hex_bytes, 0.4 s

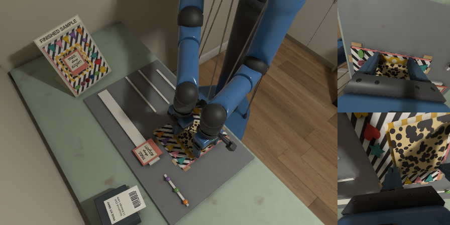R 28 859 463, -12 99 -6, 59 2 -81, 2. L 134 856 388, 1 100 -2, -80 0 -60, 76. Base. Camera 1692, 0 84 54, 100 0 0

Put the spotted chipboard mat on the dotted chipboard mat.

8037D484F800800800ED18338028598008008002F9800800800
